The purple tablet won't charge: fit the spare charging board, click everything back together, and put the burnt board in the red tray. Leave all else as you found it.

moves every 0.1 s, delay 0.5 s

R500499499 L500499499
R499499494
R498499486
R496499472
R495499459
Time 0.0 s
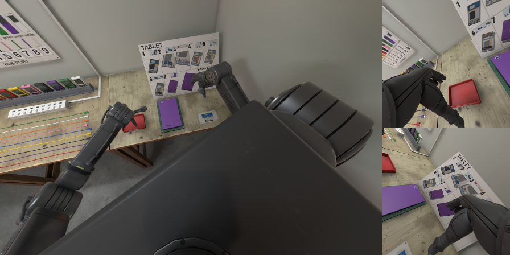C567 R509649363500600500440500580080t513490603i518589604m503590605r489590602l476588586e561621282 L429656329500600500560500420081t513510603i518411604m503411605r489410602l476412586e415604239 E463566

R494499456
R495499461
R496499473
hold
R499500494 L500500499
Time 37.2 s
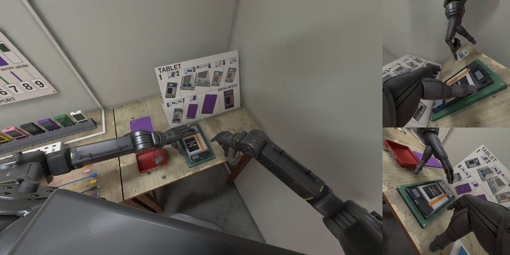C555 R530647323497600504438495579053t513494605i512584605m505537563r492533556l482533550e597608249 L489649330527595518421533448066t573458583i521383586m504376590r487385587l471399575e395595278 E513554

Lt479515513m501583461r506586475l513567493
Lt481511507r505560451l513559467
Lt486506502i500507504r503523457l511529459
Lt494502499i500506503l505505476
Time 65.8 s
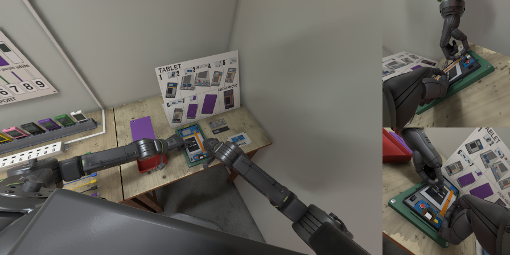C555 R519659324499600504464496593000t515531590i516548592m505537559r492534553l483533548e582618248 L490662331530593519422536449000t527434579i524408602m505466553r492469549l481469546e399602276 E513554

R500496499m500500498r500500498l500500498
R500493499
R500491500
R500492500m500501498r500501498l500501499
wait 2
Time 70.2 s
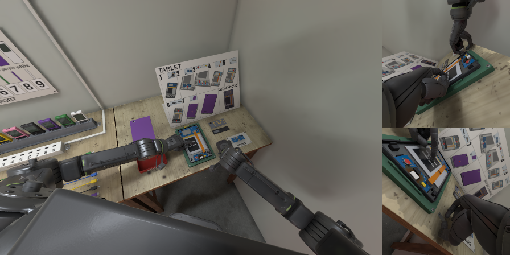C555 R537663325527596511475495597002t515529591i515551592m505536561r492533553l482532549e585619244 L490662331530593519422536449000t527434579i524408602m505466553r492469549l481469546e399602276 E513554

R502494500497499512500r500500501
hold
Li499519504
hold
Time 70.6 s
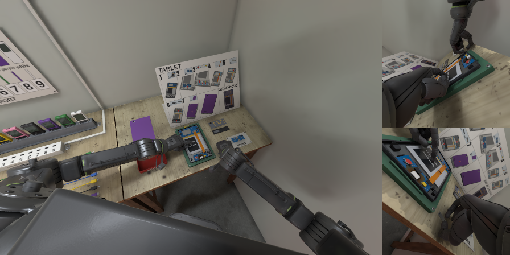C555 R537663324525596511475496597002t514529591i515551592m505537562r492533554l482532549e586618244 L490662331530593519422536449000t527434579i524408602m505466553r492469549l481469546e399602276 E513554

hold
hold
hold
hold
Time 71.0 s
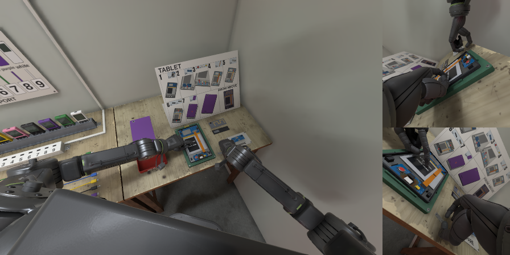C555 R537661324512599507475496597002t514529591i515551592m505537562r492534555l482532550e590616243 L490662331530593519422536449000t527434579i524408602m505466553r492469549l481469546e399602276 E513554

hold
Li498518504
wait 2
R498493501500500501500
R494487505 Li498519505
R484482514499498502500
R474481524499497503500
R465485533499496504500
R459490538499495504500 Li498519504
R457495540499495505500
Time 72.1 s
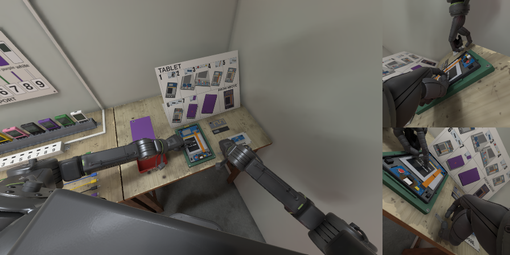C555 R537660324511599507475496597002t514529591i515551592m505537562r492534556l482532550e590616243 L490662331530593519422536449000t527434579i524408602m505466553r492469549l481469546e399602276 E513554

R456497540499495505500
R457499539499495505500
R459500537499495505500
R468503530
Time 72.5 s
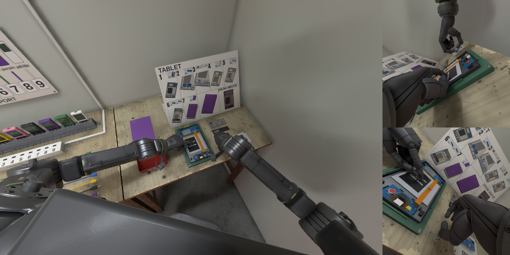C555 R530655331508599507473496596002t514529591i515551592m505537562r492534556l482532550e585616251 L490662331530593519422536449000t527434579i524407602m505466553r492469549l481469546e399602276 E513554

R478506521500498503500
R488506511
R495503505501499501500 Li497519504
hold
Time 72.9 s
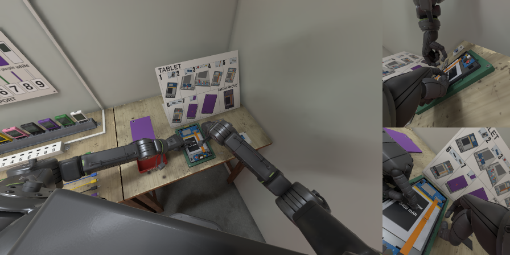C555 R516654344502600505467496594002t514529591i515551592m505537562r492534556l482532550e572614264 L490662331530593519422536449000t527434579i524408602m505466553r492469549l481469546e399602276 E513554

hold
hold
hold
hold
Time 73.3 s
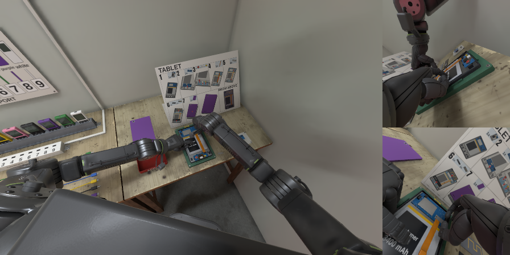C555 R507655352498600504465496593002t514529591i515551592m505537562r492534556l482532550e563611270 L490662330530593519422536449000t527434579i525408602m505466553r492469549l481469546e399602276 E513554

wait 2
R500504500
R501508500
R500510500
R501509500
R500506500 Li498519505
hold
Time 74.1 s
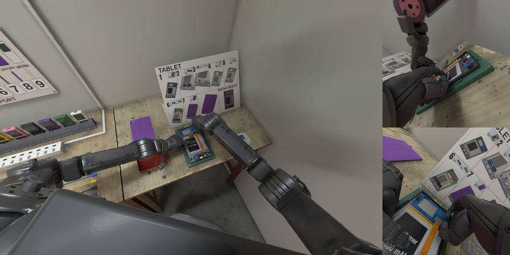C555 R506655353498600504464495593002t514529591i515551592m505537562r492534556l482532550e562611271 L490662330530593519422536449000t527434579i524408602m505466553r492469549l481469546e399602276 E513554

hold
hold
Rt500505500i500495500
hold
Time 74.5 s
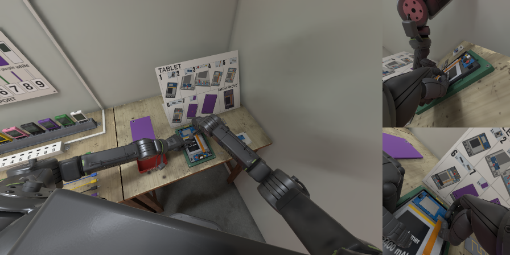C555 R506658353498600504464495593002t514529591i515551592m505537562r492534556l482532550e562611270 L490662330530593519422536449000t527434579i524408602m505466553r492469549l481469546e399602276 E513554

Ri500494500
Rt500500499i500498499 Li498519504
Rt501503497i501495497r500500499l501500499
R501501499t501506496i502493495m500500497r500500497l501500498
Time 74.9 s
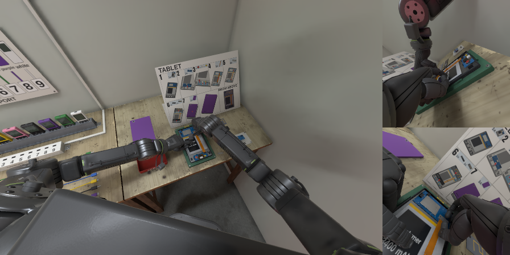C555 R506659353498600504464495593002t514529591i515551592m505537562r492534556l482532550e561611270 L490662330530593519422536449000t527434579i524407602m505466553r492469549l481469546e399602276 E513554

Rt501508495i502491495
R501500499l501500498 Li498519504
Rt501509495i501491495m500500497r500500498l501500498
Rr500500498 Li498519504
Rm500500497r500500498l500500498
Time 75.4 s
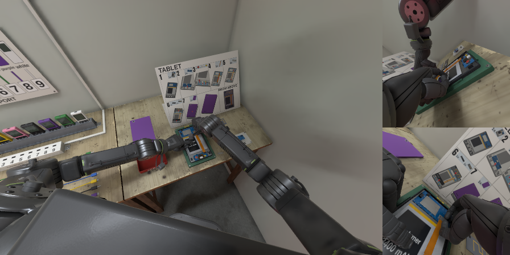C555 R506659353498600504464495593000t514531591i515548592m505537562r492534555l482532550e561611270 L490662330530593519422536449000t527434579i524407602m505466553r492469549l481469546e399602276 E513554

hold
R501498499m500500498r499500498l500500498
R501496499
R501493499m500500498r500500498l500501498
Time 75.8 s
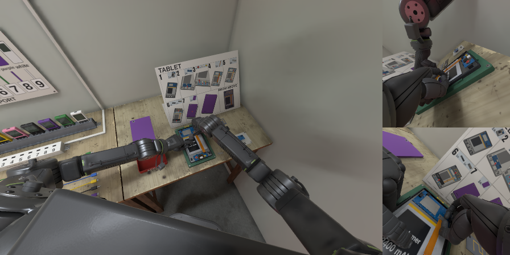C555 R506659353498600504464495593000t515531591i516548592m506537558r492533552l483532547e561611270 L490662330530593519422536449000t527434579i524408602m505466553r492469549l481469546e399602276 E513554

R501490499
R501492500t500505497i501494497m500501499r500501499
R501495500t500504498i501495498m500501501r500502500l500501500 Li497520505
hold
Ri501495497m500500502r500501502l500500502
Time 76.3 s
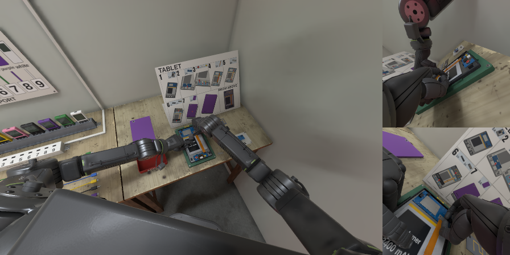C555 R506659353498600504464495593000t515531591i515548592m506537555r492533550l483533545e562611270 L490662330530593519422536449000t527434579i525408602m505466553r492469549l481469546e399602276 E513554

hold
hold
Rm500499502
hold
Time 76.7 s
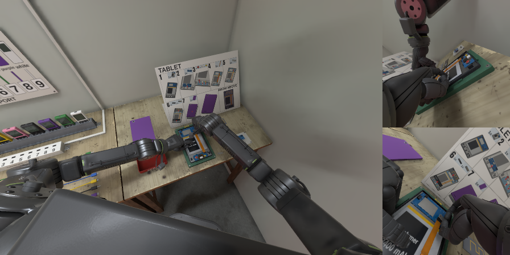C555 R506656353498600504464495593000t515531591i515547592m506538554r492535548l482534544e562611270 L490662330530593519422536449000t527434579i524407602m505466553r492469549l481469546e399602276 E513554

Li498520504
hold
hold
R505495504500499500500
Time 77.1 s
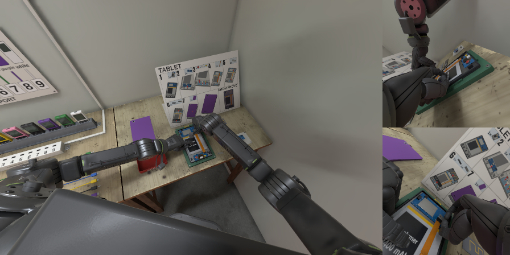C555 R506656353498600504464495593000t515531591i515547592m506537556r492535550l482534545e562611271 L490662330530593519422536449000t527434579i524407602m505466553r492469549l481469546e399602276 E513554

R512492510500497500500e509490509
R525493522500495500500
R534499530500493500500m500501499
R533513529500493500500
R525524521500494500500
R515526512
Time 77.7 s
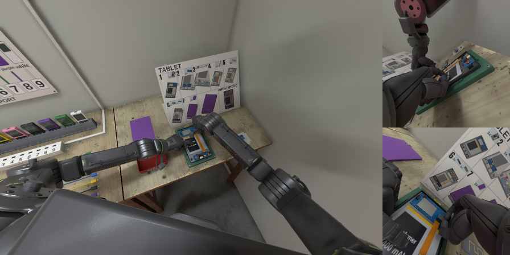C555 R507655354498600504463495593000t515531591i515547592m506536557r492535550l482534545e562611271 L490662330530593519422536449000t527434579i524408602m505466553r492469549l481469546e399602276 E513554

R508521505
R503513501
Rt500503498i501497498
Rt500501499i500499499
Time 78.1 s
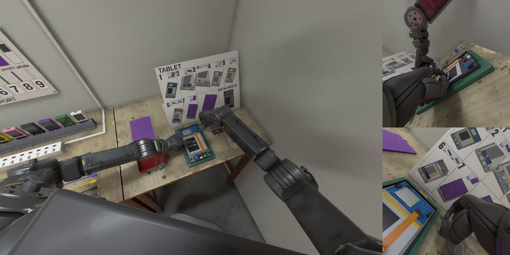C555 R517658363498600504456496590000t515531591i515547592m506537556r492535550l482534545e565605276 L490662330530593519422536449000t527434579i524408602m505466553r492469549l481469546e399602276 E513554

Rt500499500i500501500
Rt500498500
Rt500497500i500503500
hold
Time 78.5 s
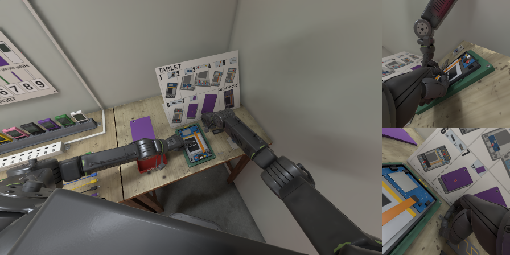C555 R519663364498600504455496589000t515531591i515547592m506537556r492535550l482534545e563604277 L490662330530593519422536449000t527434579i524408602m505466553r492469549l481469546e399602276 E513554

Rt500498500i499503500
hold
hold
R500500500501500498500
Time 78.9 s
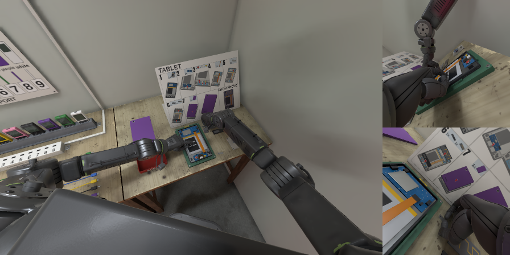C555 R519664364498600504455496589000t515530591i516548592m506537556r492535550l482534545e563605277 L490662330530593519422536449000t527434579i524408602m505466553r492469549l481469546e399602276 E513554

R500499500503500495500
R500499499505500491500t500499501 Li498519505
R499499499506501488500
R499499499507501486500
R499499499508501485500
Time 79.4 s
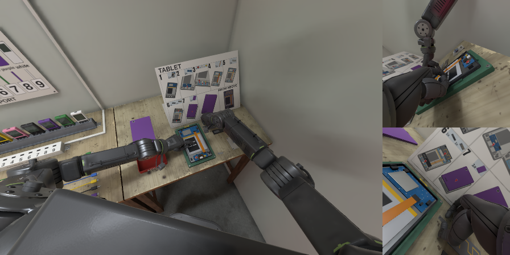C555 R519664364498600504455496589003t515528590i515551592m506537556r492535550l482534545e563605277 L490662330530593519422536449000t527434579i524408602m505466553r492469549l481469546e399602276 E513554

R499499499507501487500 Li498519504
R499499499506501490500
Li498519504
R500500499502500497500t500501499m500500501 Li498519504
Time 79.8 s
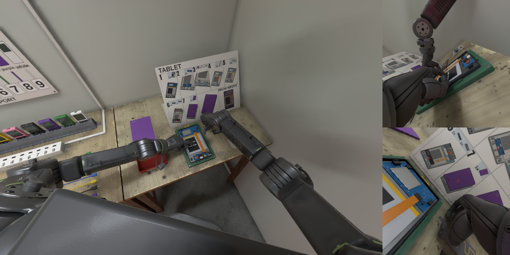C555 R519663364511599510455496589004t515527591i515551592m506537556r492535550l482534545e562606276 L490662330530593519422536449000t527434579i524407602m505466553r492469549l481469546e399602276 E513554

R501499499500500500500
R502499498499500502500
R503496498497500506500t500501500m500500502r500500502l500500501
R503495499495499510500m500499504r500498503l500499503
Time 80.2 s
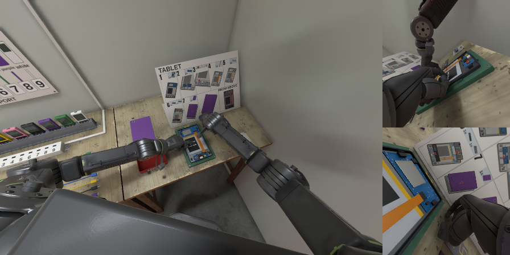C555 R519663364523596517455495589004t515527591i515551592m506537556r492535550l482534545e561607276 L490662330530593519422536449000t527434579i524407602m505466553r492469549l481469546e399602276 E513554

R503494500494499512500
R503494500494499511500m500500502r500499503l500499503
Rm500500502
R501498500498500504500 Li498519504
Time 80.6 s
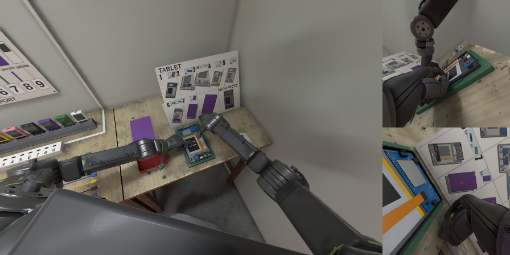C555 R519663364523596517455495589003t515528590i515551592m506537557r492535550l482534545e561607275 L490662330530593519422536449000t527434579i524408602m505466553r492469549l481469546e399602276 E513554

hold
hold
hold
R499492496r500500501
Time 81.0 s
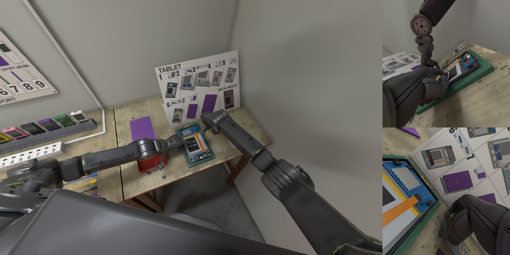C555 R520661364510599510455495589002t515529591i515551592m506536561r492533554l482532549e564606276 L490662330530593519422536449000t527434579i524408602m505466553r492469549l481469546e399602276 E513554

R497484489499501501500t500499500
R492480474499503503500
R487482458498505505500
R484487447497506507500e518521470 Li497519505
R482493443497506507500e515521468
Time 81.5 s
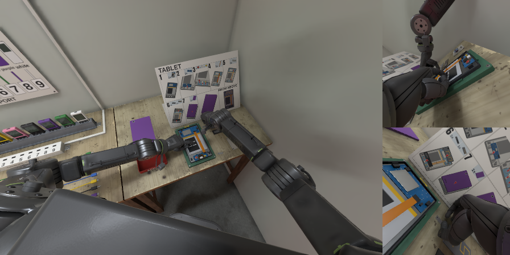C555 R520661364508599510455495589002t515529591i515551592m506536562r492534555l482532549e564606276 L490662330530593519422536449000t527434579i524408602m505466553r492469549l481469546e399602276 E513554

R484498450497505506500
R487500461497504505500 Li498520505
R493501477
R496500489
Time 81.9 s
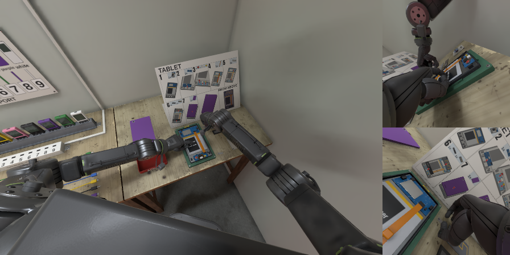C555 R517655357506599508457495590003t515528591i515551592m506536562r492533556l482532550e568609271 L490662330530593519422536449000t527434579i524408602m505466553r492469549l481469546e399602276 E513554

R499500496 Li498519504
hold
hold
Li498520504
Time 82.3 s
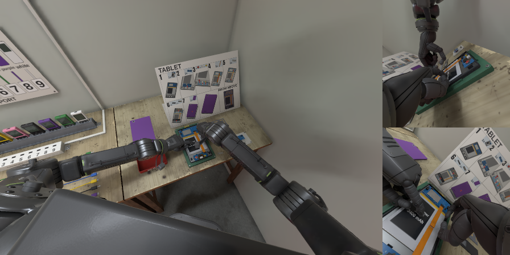C555 R511654339499600505464495593003t515528591i515551592m506536562r492534556l482532550e572616261 L490662331530593519422536449000t527434579i524407602m505466553r492469549l481469546e399602276 E513554

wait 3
R500506499 Li498519504
R500511499
R500514499
R500513499
R500509499
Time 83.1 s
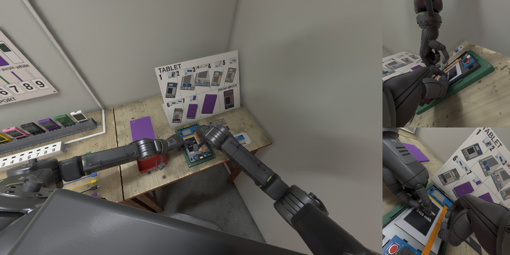C555 R510654337498600504464495593003t515528591i515551592m506536562r492534556l482532550e572616260 L490662331530593519422536449000t527434579i524408602m505466553r492469549l481469546e399602276 E513554

hold
hold
R500500500
Rt500503500i501497500
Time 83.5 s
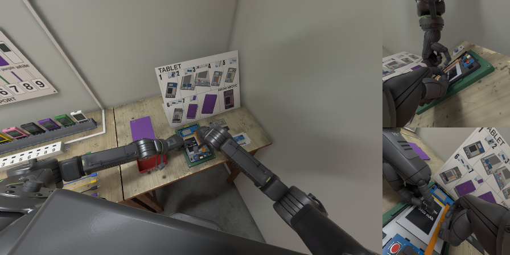C555 R510657337498600504464495593003t515528591i515551592m506536562r492534556l482532550e572617259 L490662330530593519422536449000t527434579i524408602m505466553r492469549l481469546e399602276 E513554

Rt500505500i501495500
Ri501495500
Rt500504500i500500499
Rt500503500
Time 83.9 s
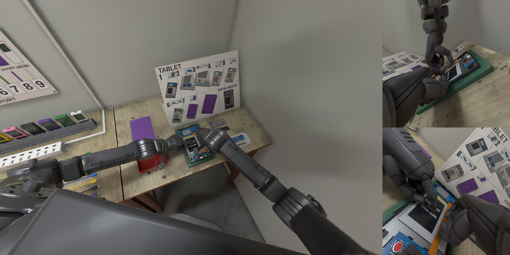C555 R510659337498600504464495593003t515528591i515551592m506536562r492534556l482532550e572617259 L490662331530593519422536449000t527434579i524408602m505466553r492469549l481469546e399602276 E513554

Rt500501498i500496498
Rt500502498i501493498m500500498r500500498l500501499
hold
Rt500503498i501493497m500500497r500500497l501501498
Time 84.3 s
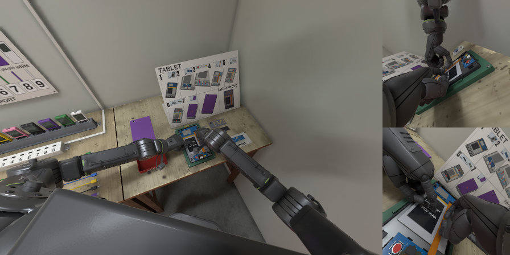C555 R510659337498600504464495593000t515532591i516549592m506536562r492533556l482532550e572617259 L490662330530593519422536449000t527434579i524408602m505466553r492469549l481469546e399602276 E513554

Rt500504497l501500498
Rt500505497i501493496m500500498r500500498l500500498
Rt501506497i502492496m500500498r500500498l500500498
R501500499t501507496m500500498 Li497519505
R501498499i502491495m500500498r499501498
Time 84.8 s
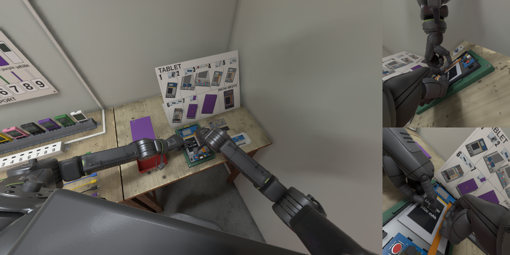C555 R510659337498600504464495593000t515532590i516548592m506536560r492534554l482533549e572617259 L490662330530593519422536449000t527434579i524408602m505466553r492469549l481469546e399602276 E513554

R500495499t500508496i501490495m500500498l500501499
R500492499t500508495i501490494
R500490499t501510494i501488493m500501498r500501498l500501498
hold
Rt502511493i500488492m500501498
Rr500501499 Li498519504
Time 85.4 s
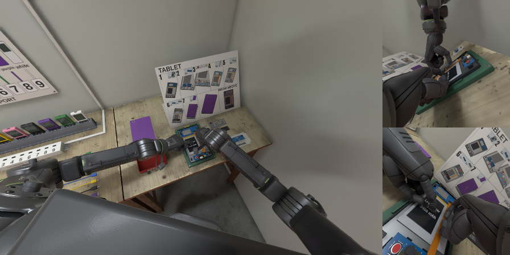C555 R510658337498600504464495593000t515532590i517548592m506536557r492534551l482533546e572617259 L490662330530593519422536449000t527434579i524407602m505466553r492469549l481469546e399602276 E513554

hold
hold
Li498519504
hold
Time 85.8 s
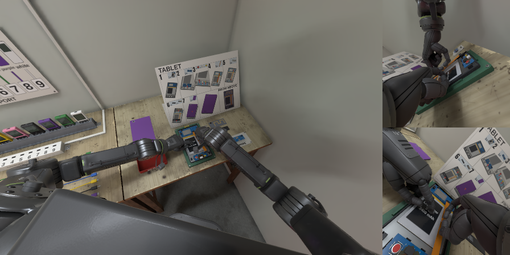C555 R510656337498600504464495593000t514532590i517547593m506537555r492535549l482535544e572616260 L490662330530593519422536449000t527434579i524407602m505466553r492469549l481469546e399602276 E513554

hold
hold
R507495502t502511494i502489493m500500499r500501499l500501499
R515492506t502509495i502490494
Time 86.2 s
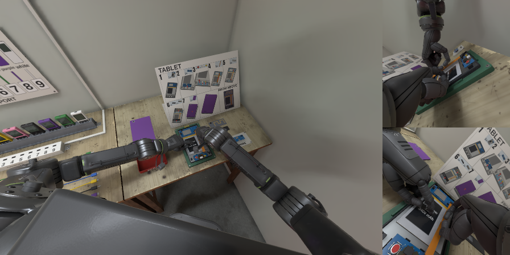C555 R510656337498600504464495593000t514531590i515547592m506538554r492536548l482535544e572616260 L490662330530593519422536449000t527434579i524407602m505466553r492469549l481469546e399602276 E513554

R530493513t502509496i501491495
R541500518t502508496i500492495 L499506499
R540513517 L499499499i498519504
R531524513t502508496i502493496 L499491498498500504500
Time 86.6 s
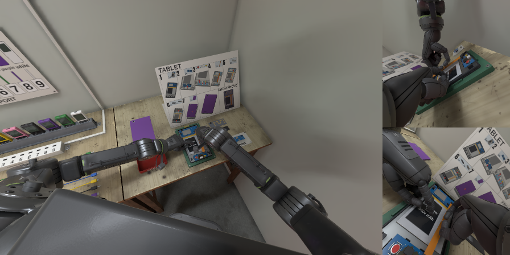C555 R510656337498600504464495593000t514531590i515547592m506538554r492536548l482535544e572616260 L490662330530593519422536449000t527434579i524408602m505466553r492469549l481469546e399602276 E513554

R518526507t501507496i501493496 L500483496497501505500
R508521502 L500477491497503507500i499516503
R502512499 L502474483495507510500i499510501
Rt501505497i501495497 L504475476494510512500i501490499
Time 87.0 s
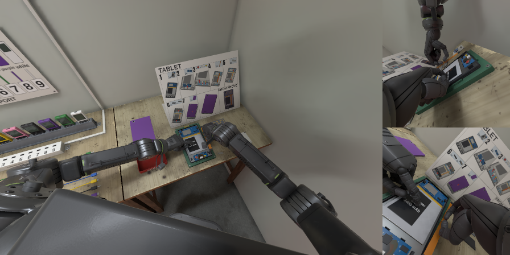C555 R521655342498600504464495593000t515531591i515547592m506538553r492537547l482536543e578614260 L490662330530594519422535449000t527434579i524408602m505466553r492469549l481469546e399601276 E513554

Rt500502499i500498499 L506477472492513514500i502483497
Rt500499500i500501500 L506479472492513515500i502484496
Rt500498500 L505482475493512513500i501491497
Rt500497500i500502500 L503486480494509510500
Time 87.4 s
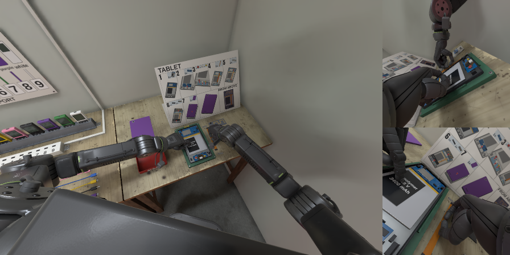C555 R526663344498600504464495593000t515531591i515547592m506538553r492537547l482536543e579614259 L490656327524596515418528450000t527434579i522426606m505466553r492469549l481469546e397597278 E513554

Rt500497500i500503500 L502491487496506506500
Ri500504500
hold
hold
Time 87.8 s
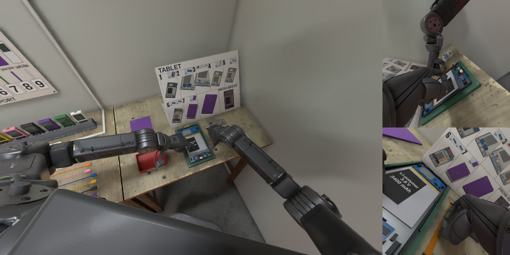C555 R526663344498600504464495593000t515530590i515547592m506538553r492537547l482536543e578614259 L491650320512599506410513459000t527434579i524410603m505466553r492469549l481469546e396592284 E513554

Rm500499504r500498502l501498502
Rm500498506r500499503l501497503
Rt500501500m500499506r500498505l500498504 Lt500502502i499500500
Ri500499500m500500504r500499504 Lt499514514i496501501m500500502r500500501
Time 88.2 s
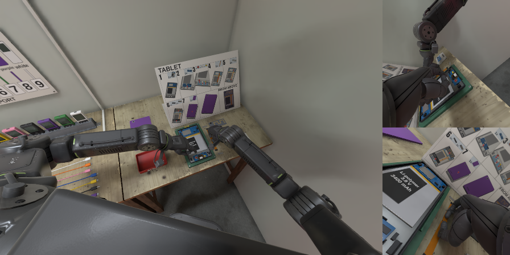C555 R526663344498600504464495593004t515527590i515551592m506538553r492537547l482536543e578614259 L491647316505600502407505464000t527434579i524408602m505466553r492469549l481469546e397590287 E513554

Rm499501503r500499504l500500502 Lt495537525i492502501m500499504r500499502l501500501
Rt499500500m499500503l501499502 Lt491559524i492503502m500498507r500499504l501499502
Rl501499502 Lt488559513i493503501l501499503
Rr500500502l500500501 Lt489546501i495502501m500499505r500499503
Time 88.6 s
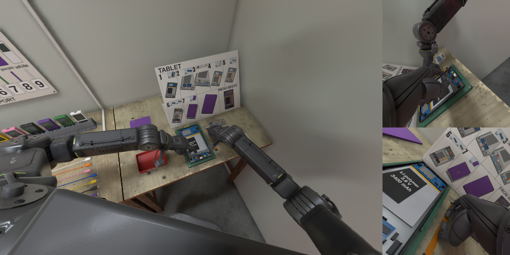C555 R526663344498600504464495593004t515527590i515552592m506536557r492535549l482533545e578614259 L491647316505600501407505465000t527434579i524408602m505466553r492469549l481469546e397590287 E513554

Rl500500501 Lm500499503
Li499500500l500500501
Rl500500501 Lr500500501
R500494499 L503500499500501500500t500493500i500505502r500499502l500499501
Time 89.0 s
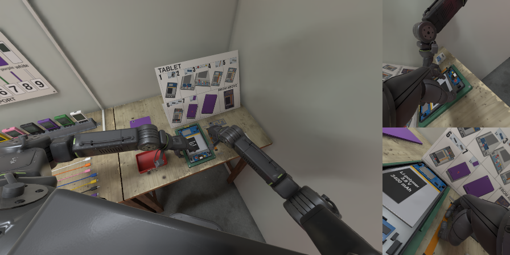C555 R526663344498600504464495593003t515528590i515551592m505536561r492534554l482532548e578614259 L491647316505600501407505465036t520486607i515410604m505465559r492468552l482468548e397590287 E513554

R501486499 L507502500500503500500t500488497i500510499
R505478495 L514505502500507500500t500485490i500515491
R511475487 L523509504500512500500t500487487i500513488
R521476475 L529511505501515501500t500490489i500510488
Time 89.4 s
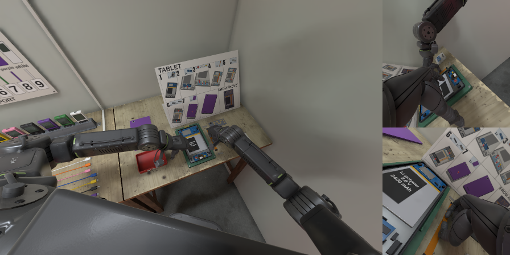C555 R526663344498600504464495593003t514528590i515551592m505536562r492534555l482532549e578614259 L491647316505600501407505465060t513510603i513411604m505464562r492467554l482468549e397590287 E513554

R532481464e539494472 L533513506501517501500t501489494i501510494
R540485455 L530513505501515500500t501489498i501510498
R543488450 L524513504500512500500t501488500i501510500
R544490448 L515510502500508500500i502512500
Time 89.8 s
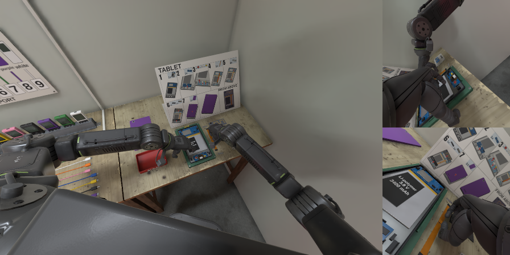C555 R527659343498600505464495593003t514528590i515551592m505536562r492534556l482532550e580614259 L494648316505600501405505469039t513496598i513426600m505464562r492466556l482467550e399591288 E513554

R544491447 Li501510500
R544491448 Lt500497500i500506500
R544491448 Lt500495500i500503500
R539492454 Lt500503499i501503499r500500499
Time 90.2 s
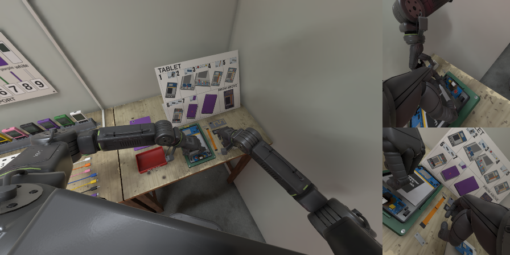C555 R537652332498600505465495593003t514528590i515551592m505536562r492534556l482532550e590612250 L504652318505600501401505487020t514483590i514438592m505464562r492466556l482467550e408594295 E513554

R531494463 Lt500503500i500502500r499500500
R521496475 Lt500499500
R511498486 Lt500497500
Lt500496500
